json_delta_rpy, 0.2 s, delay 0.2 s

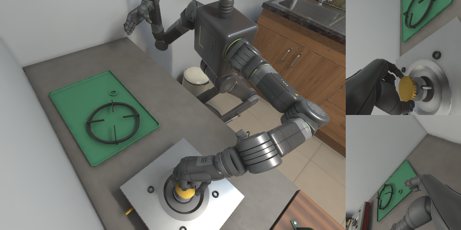R 409 -180 1023, 14 98 -16, 94 -18 -29, 96, tips 15 -12 123, 21 106 124, 4 106 125, -13 107 122, -28 104 102. L 502 579 947, 29 28 -92, -71 70 -1, 33, tips 15 -15 124, 15 -82 125, 6 -45 63, -10 -42 56, -22 -42 51. Camera 641 677 1456, -31 -53 -79, -91 40 10

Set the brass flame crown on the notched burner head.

{"left": {"grip": 0.19}}
